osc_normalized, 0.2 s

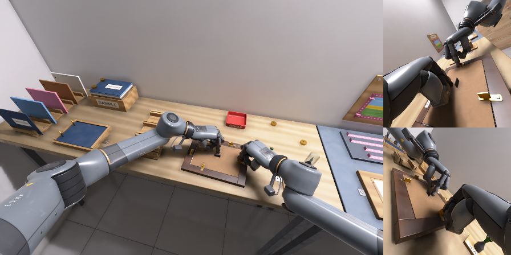R 532 -188 879, 40 28 -87, 76 43 49, 0, tips 24 44 81, 24 48 124, 6 43 75, -13 41 67. L 573 -100 875, -6 -44 -90, -16 89 -43, 0, tips 23 -44 81, 23 -46 124, 6 -44 75, -13 -40 67. Base. Head 0 45. Camera 128 0 1435, 71 0 -70, 0 -100 0

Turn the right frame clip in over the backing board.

[-0.008, 0.007, -0.006, 0.000, 0.000, 0.000, 1.00, 0.000, 0.000, 0.000, 0.000, 0.000, 0.000, 0.000, 0.000, 0.000, 0.000, 0.000, 0.000, 0.000, 0.000, 0.000, 0.000, 0.000, 0.000, 1.00, 0.000, 0.000, 0.000, 0.000, 0.000, 0.000, 0.000, 0.000, 0.000, 0.000, 0.000, 0.000, 0.000, 0.000, 0.000, 0.000, 0.000]
